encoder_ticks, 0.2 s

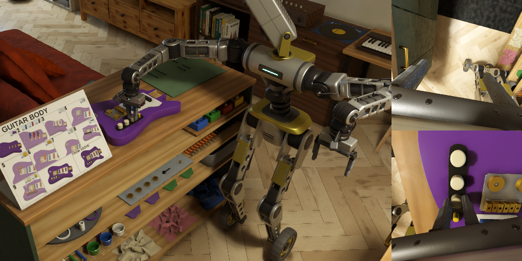R joints 79 61 -81 72 -95 88 -4, 494 -439 69, 0 0 -100, 26 -97 0, 22. L joints -15 111 23 99 111 -92 17, 379 431 236, 0 0 -100, 0 -100 0, 110. Torso joints 425. Base. Camera 1570 802 1189, -63 -51 -59, -65 76 4
2946,2742,1125,2869,969,3048,2001,22,1872,3316,2304,3178,3314,999,2240,110,425,0,0,2048

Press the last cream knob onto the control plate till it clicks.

2936,2737,1122,2859,968,3036,1997,0,1867,3321,2306,3176,3317,1001,2240,110,425,0,0,2048
